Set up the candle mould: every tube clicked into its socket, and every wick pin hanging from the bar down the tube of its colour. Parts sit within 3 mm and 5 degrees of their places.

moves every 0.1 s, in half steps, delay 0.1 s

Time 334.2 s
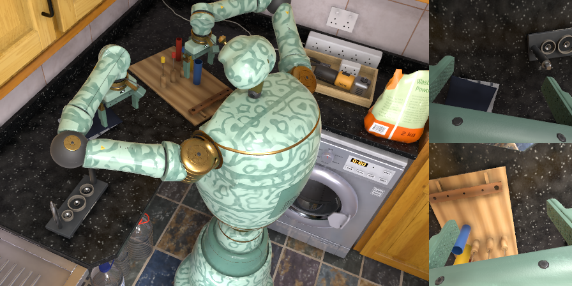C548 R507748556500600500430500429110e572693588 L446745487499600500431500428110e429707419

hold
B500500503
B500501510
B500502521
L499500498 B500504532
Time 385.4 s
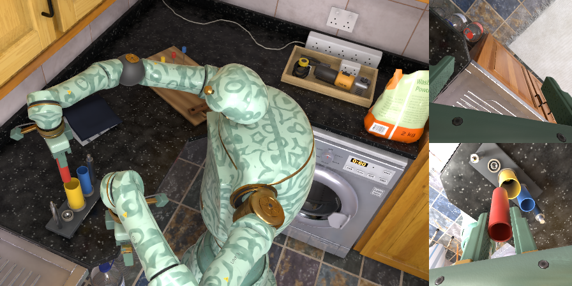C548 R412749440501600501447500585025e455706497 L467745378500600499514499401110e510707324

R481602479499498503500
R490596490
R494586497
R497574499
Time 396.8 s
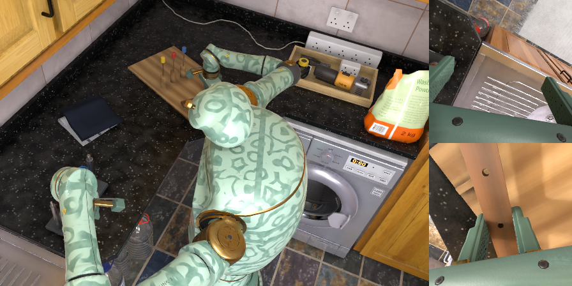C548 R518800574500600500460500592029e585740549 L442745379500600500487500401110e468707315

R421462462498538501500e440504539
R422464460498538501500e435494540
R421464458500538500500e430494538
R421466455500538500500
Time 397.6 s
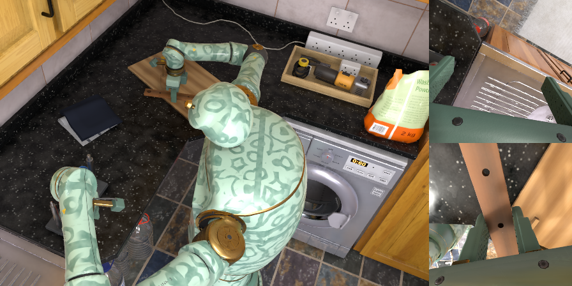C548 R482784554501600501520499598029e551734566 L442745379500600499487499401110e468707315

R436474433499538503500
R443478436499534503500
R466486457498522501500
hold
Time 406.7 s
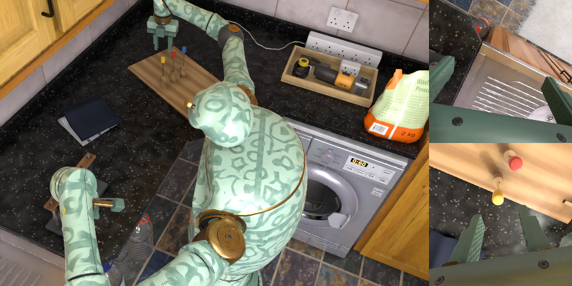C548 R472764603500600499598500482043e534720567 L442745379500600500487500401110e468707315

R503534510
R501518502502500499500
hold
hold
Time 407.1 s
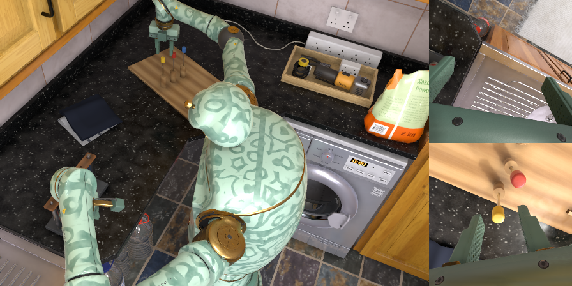C548 R473770605500600500598500482043e534722567 L442745379500600500487500401110e468707315

R496508493
R490520487502500499492
R491528489
R494530494501500502495
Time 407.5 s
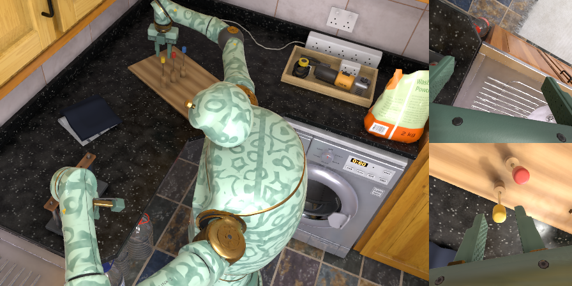C548 R471774603501600501598499482035e534723567 L442745379500600500487500401110e468707315

R499526498
R503520501
hold
hold
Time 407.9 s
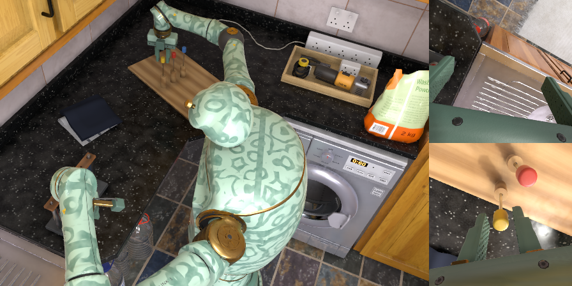C548 R471778603500600501598500482031e534724567 L442745379500600500487500401110e468707315

hold
R500500500500500500470
hold
hold
hold
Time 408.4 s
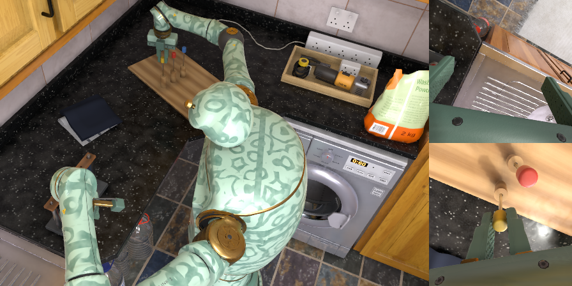C548 R471779603500600501598500482017e534724567 L442745379500600500487500401110e468707315

R502484499
R502458499
R499432498
R499412498
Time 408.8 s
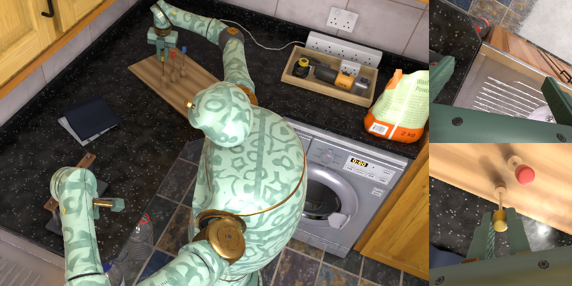C548 R471775603500600501598500482016e534723567 L442745379500600500487499401110e468707315

R495414480501498497500
R491430448499496498500
R484450419500494500500
R481464403500494500500
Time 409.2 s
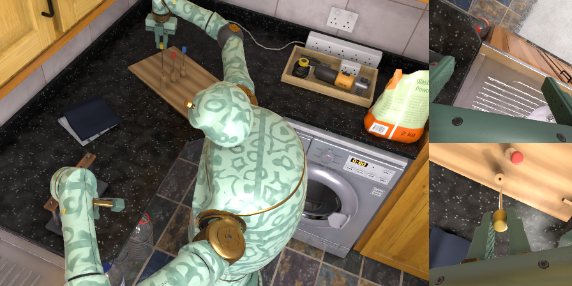C548 R470758598500600501599500484016e534720567 L442745379500600500487499401110e468707315

R478474393499494498500
R478480388497494499500
R476482389497494499500
R476484389497494499500e481476495
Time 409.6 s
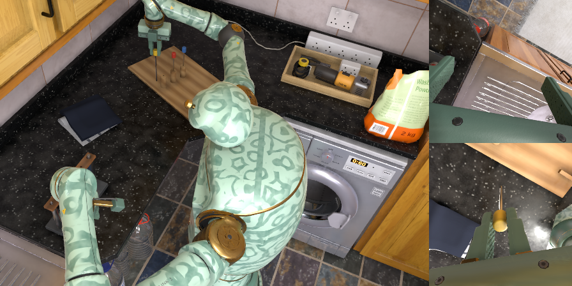C548 R466751576500600502599500488016e534719567 L442745379500600500487499401110e468707315

R471484390498494501500
R469482389498496501500
R467482390497494499500
R465482391497494499500
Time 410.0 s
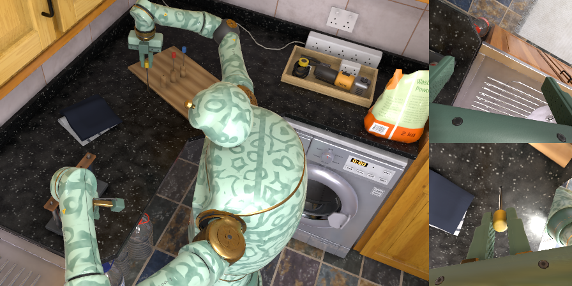C548 R460747553500600502600500492016e528714566 L442745379500600499487499401110e468707315

R463482392498494501500
R463482392498494501500
R462482393498494501500
R459482392498494501500
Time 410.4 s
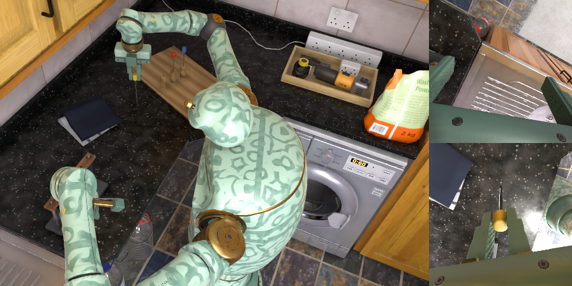C548 R452743530500600502600500496016e514707561 L442745379500600499487499401110e468707315

R457480393497494499500e423468454
R458480395497494499500e424468447
R458480395498494501500
R456482394498494501500
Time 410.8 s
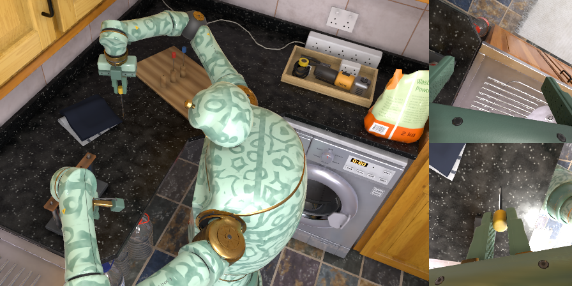C548 R442738505500600501600500501016e494699548 L442745379500600499487499401110e468707315

R454482395498494501500
R454482395498494501500
R454484395498494501500
R454486395
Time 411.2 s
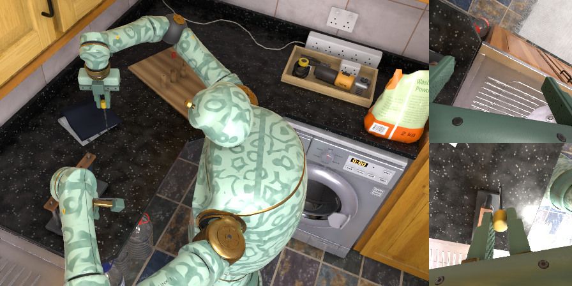C548 R434735486500600501600500505016e483696536 L442745379500600499487499401110e468707315

R450486397498496501500
R447488399499494503500
R448494405499494503500
R449500414498494501500
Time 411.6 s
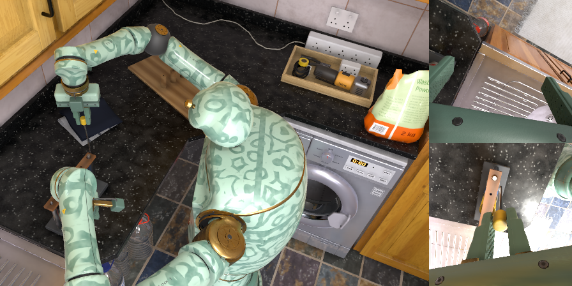C548 R423732464500600501600500509016e472693515 L442745379500600499487499401110e468707315

R453510430
R462524446499496503500
R476532466
R488532484
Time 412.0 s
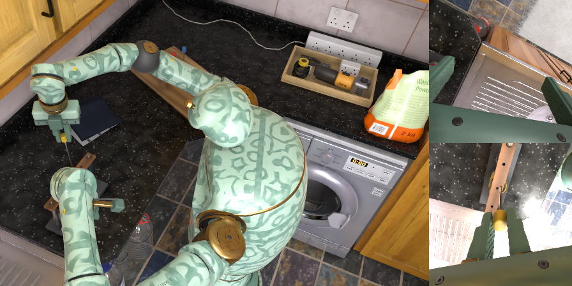C548 R413735448500600501599500512016e466695495 L442745379500600500487499401110e468707315

R497524495
hold
R502502499
hold
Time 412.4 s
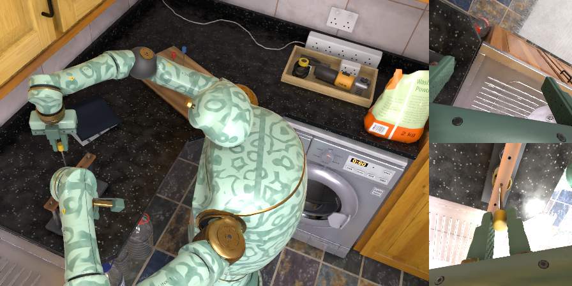C548 R412739446499600500599501512016e465697495 L442745379500600500487500401110e468707315

hold
R503508501
R503516501
R503516501
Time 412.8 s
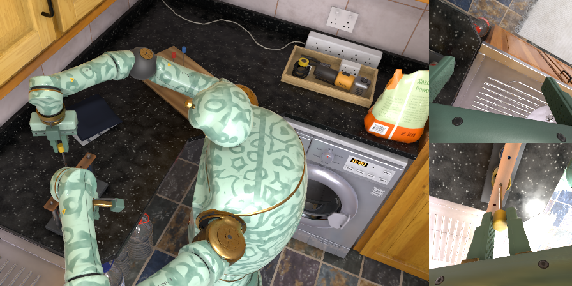C548 R413740446499600500599500513016e465697495 L442745379500600500487500401110e468707315

R500512500
R502510499
R502510499
hold
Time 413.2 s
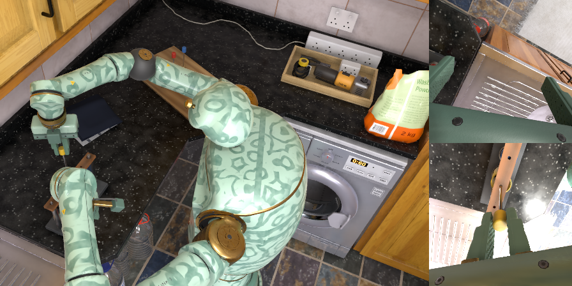C548 R413743446499600500599500512016e464699496 L442745379500600500487500401110e468707315

hold
hold
R503528501
R503558501
